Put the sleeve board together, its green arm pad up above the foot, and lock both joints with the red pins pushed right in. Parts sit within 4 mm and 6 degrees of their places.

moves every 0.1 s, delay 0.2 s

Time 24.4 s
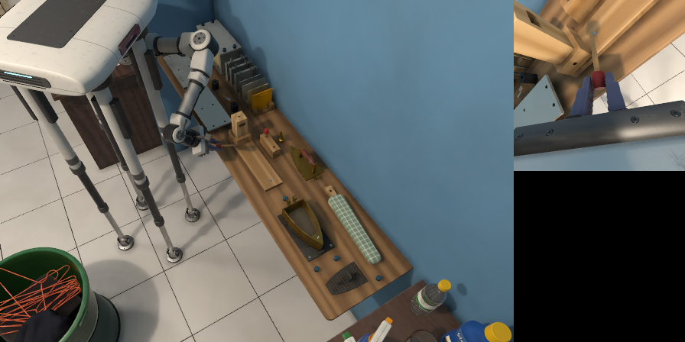C554 R457800497562571534518529406018e447719553

R485510509489486491500e499502494
R488512510489486491500e497496492
R491513511490487491500e498501493
R499514511493490494500e502506501
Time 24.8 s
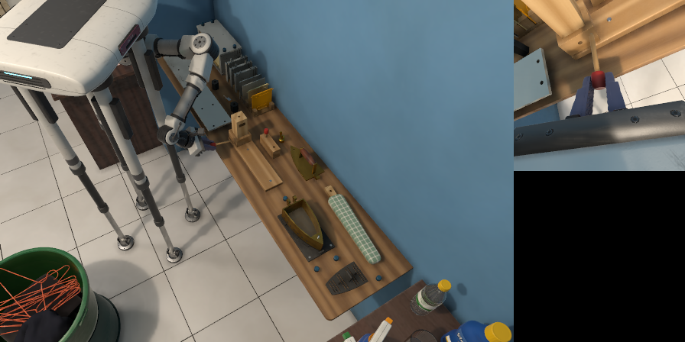C554 R451804500563569536537513408018e447721552

R506513509
R507508505
R503503502500500500500
hold
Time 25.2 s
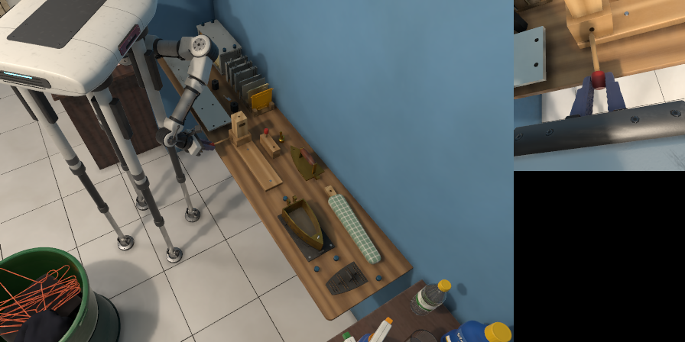C554 R451809504564567537550500413018e447723551

hold
R505503502
R510506504500499500500
R512505505
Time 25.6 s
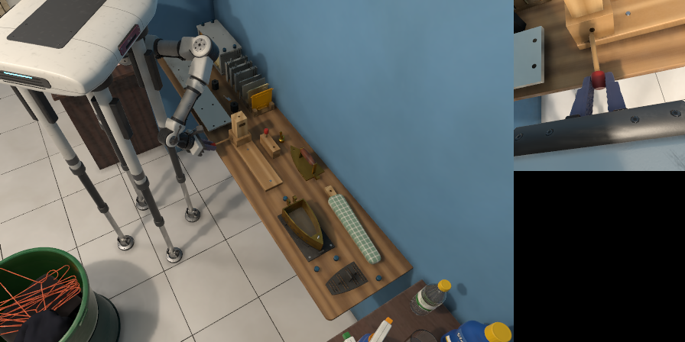C554 R452810505564567537550500413018e448723552

R510502505
R510500506
R511500507
R514500508
